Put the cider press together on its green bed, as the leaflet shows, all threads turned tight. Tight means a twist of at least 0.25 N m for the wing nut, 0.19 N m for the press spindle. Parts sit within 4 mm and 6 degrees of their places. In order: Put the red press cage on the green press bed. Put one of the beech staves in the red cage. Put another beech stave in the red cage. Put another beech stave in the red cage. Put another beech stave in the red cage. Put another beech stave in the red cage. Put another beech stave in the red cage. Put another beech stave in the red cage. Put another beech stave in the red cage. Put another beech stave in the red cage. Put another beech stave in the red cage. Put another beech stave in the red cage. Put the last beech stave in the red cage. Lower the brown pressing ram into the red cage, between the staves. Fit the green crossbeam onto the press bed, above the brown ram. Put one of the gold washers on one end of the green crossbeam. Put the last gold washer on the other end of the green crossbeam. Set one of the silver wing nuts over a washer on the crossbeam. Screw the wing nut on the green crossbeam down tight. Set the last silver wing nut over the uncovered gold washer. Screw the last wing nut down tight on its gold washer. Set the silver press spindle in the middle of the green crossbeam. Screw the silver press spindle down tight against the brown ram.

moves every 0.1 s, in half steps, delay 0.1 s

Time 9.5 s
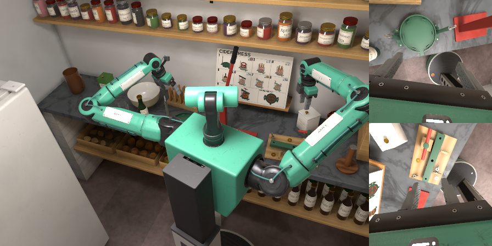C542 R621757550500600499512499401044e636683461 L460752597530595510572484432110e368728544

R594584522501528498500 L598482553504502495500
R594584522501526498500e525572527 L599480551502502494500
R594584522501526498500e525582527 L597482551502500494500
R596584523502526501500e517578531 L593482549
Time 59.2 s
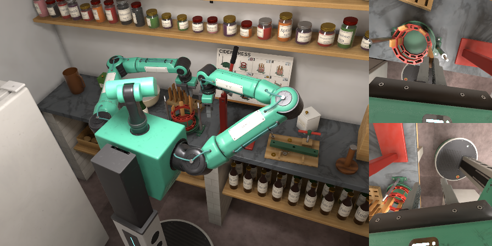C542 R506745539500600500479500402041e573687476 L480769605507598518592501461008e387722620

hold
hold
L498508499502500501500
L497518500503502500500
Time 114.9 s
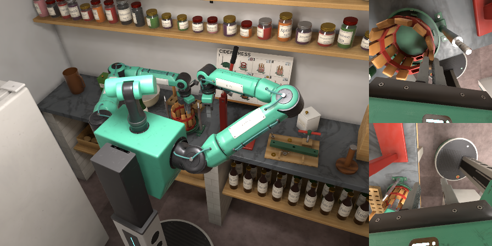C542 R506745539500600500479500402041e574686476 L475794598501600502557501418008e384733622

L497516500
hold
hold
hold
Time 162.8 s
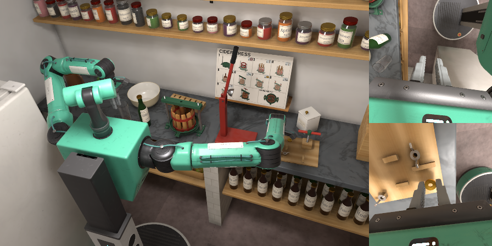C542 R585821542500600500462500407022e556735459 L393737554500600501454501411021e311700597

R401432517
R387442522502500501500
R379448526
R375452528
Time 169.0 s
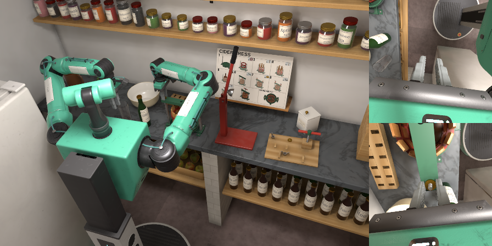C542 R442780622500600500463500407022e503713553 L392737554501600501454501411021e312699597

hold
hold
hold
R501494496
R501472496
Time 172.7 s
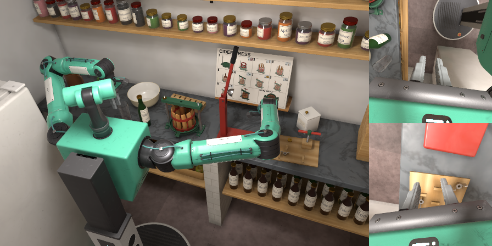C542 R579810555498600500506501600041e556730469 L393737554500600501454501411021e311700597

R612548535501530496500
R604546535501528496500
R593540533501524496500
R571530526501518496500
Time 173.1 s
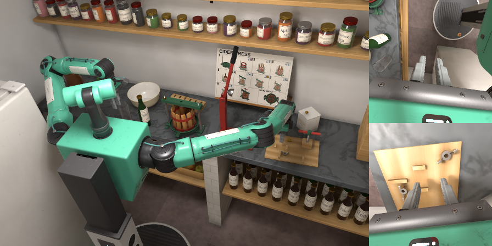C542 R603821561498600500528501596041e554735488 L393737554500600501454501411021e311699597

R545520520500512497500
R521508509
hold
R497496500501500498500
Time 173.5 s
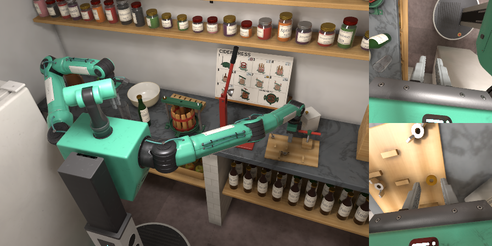C542 R614826566499600499537501593041e549745505 L393737554500600501454501411021e311699597

hold
R497498500501500498500
hold
hold
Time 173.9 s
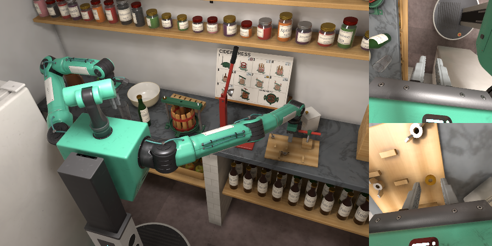C542 R614826566500600500537500593041e548745505 L393737554500600501454501411021e311699597

hold
hold
R492494497
hold
hold
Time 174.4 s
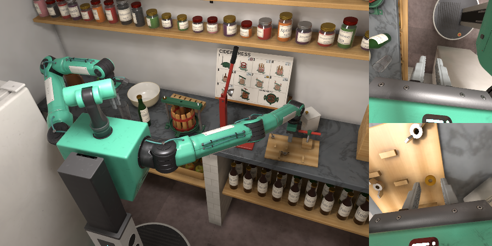C542 R614826566500600500537500593041e549744504 L393737554500600501454501411021e311699597

hold
hold
R493504500
R493512500
R493516500
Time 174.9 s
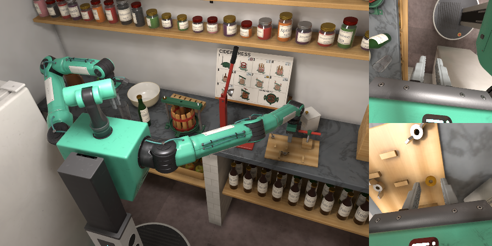C542 R614827566500600500537500593041e549744504 L393737554500600501454501411021e311699597

R496514499
R497506498
R497500498
hold
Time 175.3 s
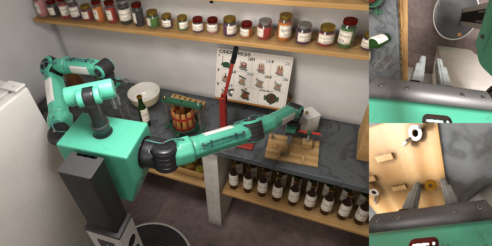C542 R614830566500600500537500593041e548747505 L393737554500600501454501411021e311699597

R497496498500500500460
hold
hold
hold
hold
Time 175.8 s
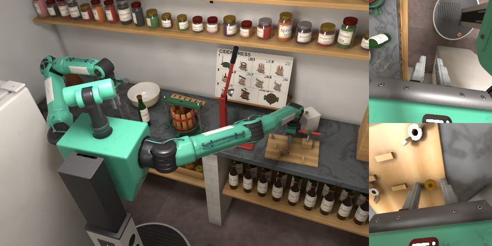C542 R614830566500600500537500593041e548747505 L393737554500600501454501411021e311699597

hold
hold
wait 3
R495472496
R492448497
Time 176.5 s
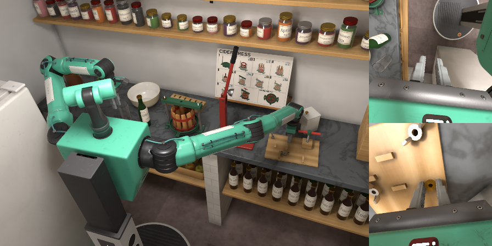C542 R614830566500600500537500593022e548747505 L393737554500600501454501411021e311699597

R475430493
R449430488500500497500
R423430479e525432415
R404436471500502500500e519450403
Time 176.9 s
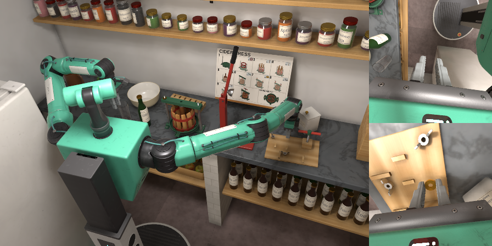C542 R611820566500600500537500593022e552736495 L393737554500600501454501411021e311699597

R390440469500502500500e515472405
R385444470e509484413
R381448472500500500500
R378450475502500501500
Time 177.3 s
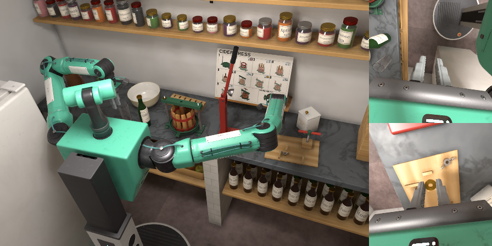C542 R588806559503600500538499592022e556729474 L393737554500600501454501411021e311700597

R377450479
R375452482
R374452487
R375454492500502500500
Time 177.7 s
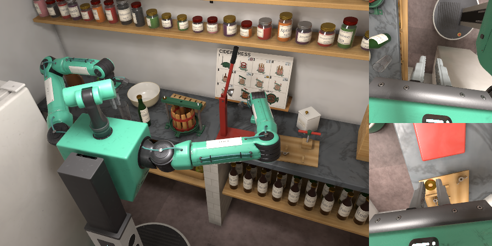C542 R563796555503600501538498592022e556728462 L393737554500600501454501411021e311700597

R376454498502502501500e498478516
R375456505e498472529
R375456515
R375458525
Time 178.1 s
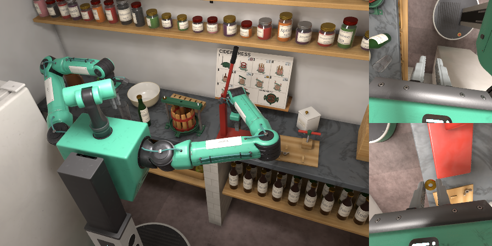C542 R537787555503600502539497592022e555725463 L393737554500600501454501411021e312700597

R378458537
R384460550500498503500e482452599
R393464564e473452611
R400466577500498503500e463450618
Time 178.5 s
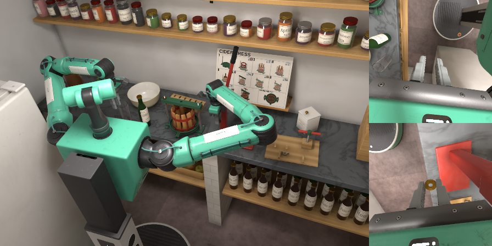C542 R513779563503600502539497592022e554717479 L393737554500600501454501411021e312699597

R411472590498500503500
R425474601e445460621
R442480605499498502500e442470612
R458484601e443482597
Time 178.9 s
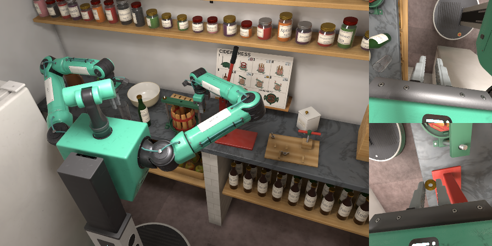C542 R495773582501600500538499592022e545708504 L393737554500600501454501411021e312699597

R471490581500498503500e454496576
R483494558
R494494531
hold
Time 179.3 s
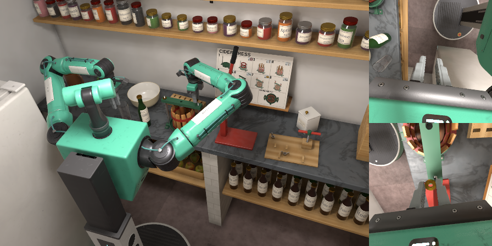C542 R489771598500600499537501593022e535705520 L392737555500600501454501411021e312699597

hold
hold
hold
R498500499
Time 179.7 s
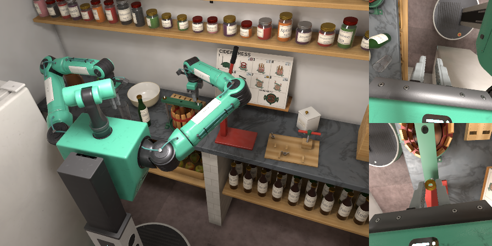C542 R488771601500600500537500593022e535705521 L393737554500600501454501411021e312699597

hold
R500502500
hold
R501500498
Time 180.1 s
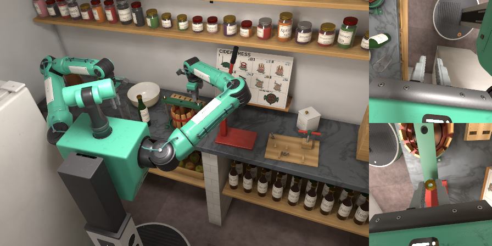C542 R488771601500600500537500593022e535705521 L393737554500600501454501411021e312699597

hold
hold
hold
R501502496
R504506495
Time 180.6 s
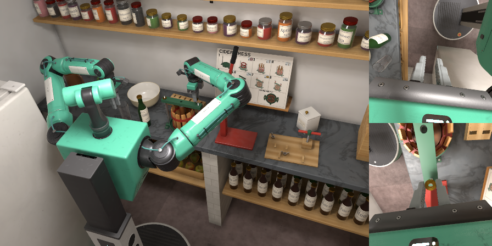C542 R489771601500600500537500593022e535706521 L393737554501600501454501411021e312699597

R505508496
R505508496
R505508496
R505508496
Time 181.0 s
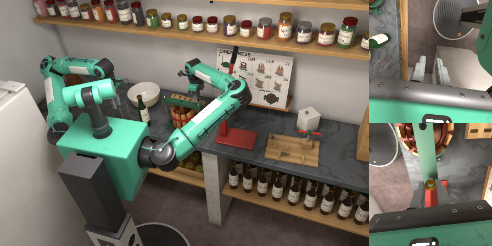C542 R490773601500600500537500593022e535706520 L393737554500600501454501411021e312699597

R502508497
R500510497
R500510497
R500508497
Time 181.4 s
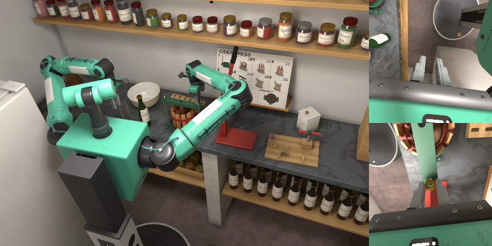C542 R491776601500600500537500593022e536708520 L393737554500600501454501411021e312699597

R500508497
R498510499
R498510499
R498510499
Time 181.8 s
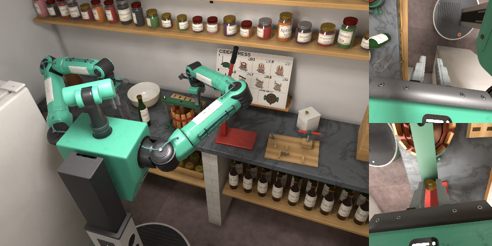C542 R491778601500600500537500593022e536709520 L393737554501600501454501411021e312699597

R498508496
R498508496
hold
R498500499
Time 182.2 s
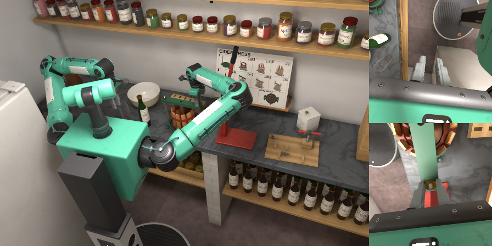C542 R491780600500600500537500593022e536710521 L393737554500600501454501411021e312699597

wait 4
R500498497
R500496497
hold
hold
hold
R500498497500500500513
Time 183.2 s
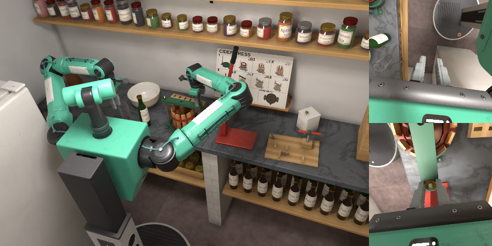C542 R491780601500600500537500593022e536710521 L393737554500600501454501411021e312699597

hold
hold
hold
R497490498
R498468496
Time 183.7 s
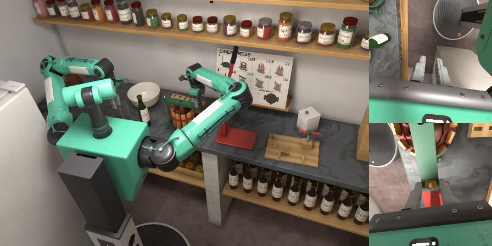C542 R491780600500600500537500593035e536710521 L393737554500600501454501411021e312699597

R501450488501496498500
R506444466503488500500
R512448439504476498506
R524454410507462498500e540488418
